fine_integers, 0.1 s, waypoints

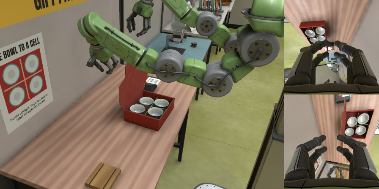R 640 -55 459, 31 0 -95, -95 1 -31, 28, tips 19 -22 146, 18 22 146, -18 22 147, -18 -22 147. L 647 206 363, 11 -50 -86, 99 0 13, 13, tips 18 15 146, 18 -15 146, -18 -15 147, -18 15 146. Base. Camera 74 1052 830, 37 -78 -51, -90 -44 3
63983,-5547,45924,-20450,20551,-3231,2813,1866,-2225,14646,1842,2188,14640,-1842,2182,14651,-1842,-2175,14666,64652,20581,36309,19141,18425,-3801,1317,1787,1465,14647,1842,-1452,14637,-1842,-1481,14665,-1842,1466,14649,0,0,0

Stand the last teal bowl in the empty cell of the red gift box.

64008,-5619,45876,-20289,20711,-3238,2791,1867,-2233,14644,1842,2199,14635,-1842,2192,14646,-1842,-2185,14661,64666,20511,36307,19066,18511,-3914,1323,1789,1430,14652,1842,-1410,14631,-1842,-1491,14660,-1842,1448,14677,-2408,-3215,192
